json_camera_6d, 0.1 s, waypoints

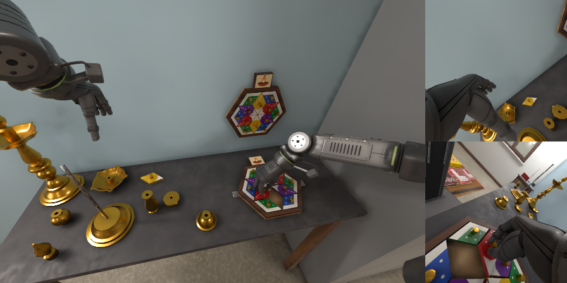R 179 167 593, 0 76 65, -96 19 -21, 6, tips 12 30 104, 20 48 105, 5 49 105, -8 35 51, -18 34 46. L -244 -42 375, 0 76 64, 22 63 -75, 81, tips 13 10 103, 18 -89 104, 3 -90 105, -11 -90 102, -24 -88 86. Base. Camera 553, 0 -76 -65
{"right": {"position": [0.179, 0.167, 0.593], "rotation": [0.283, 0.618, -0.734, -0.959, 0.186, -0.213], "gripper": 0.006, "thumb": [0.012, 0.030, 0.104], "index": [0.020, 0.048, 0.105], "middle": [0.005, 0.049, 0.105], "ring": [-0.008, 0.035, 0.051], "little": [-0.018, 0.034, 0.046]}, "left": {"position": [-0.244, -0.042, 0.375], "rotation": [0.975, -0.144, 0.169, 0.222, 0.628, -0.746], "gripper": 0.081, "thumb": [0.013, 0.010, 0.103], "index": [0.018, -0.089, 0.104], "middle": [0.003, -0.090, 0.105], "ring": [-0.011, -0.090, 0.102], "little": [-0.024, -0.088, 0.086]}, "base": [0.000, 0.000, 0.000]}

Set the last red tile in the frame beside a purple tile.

{"right": {"position": [0.177, 0.175, 0.597], "rotation": [0.295, 0.618, -0.729, -0.956, 0.190, -0.226], "gripper": 0.000, "thumb": [0.013, 0.034, 0.103], "index": [0.020, 0.046, 0.104], "middle": [0.005, 0.047, 0.104], "ring": [-0.008, 0.035, 0.051], "little": [-0.018, 0.034, 0.046]}, "left": {"position": [-0.244, -0.042, 0.375], "rotation": [0.973, -0.152, 0.176, 0.232, 0.629, -0.742], "gripper": 0.081, "thumb": [0.013, 0.010, 0.103], "index": [0.018, -0.089, 0.104], "middle": [0.003, -0.090, 0.105], "ring": [-0.011, -0.090, 0.102], "little": [-0.024, -0.088, 0.086]}, "base": [0.000, 0.000, 0.000]}
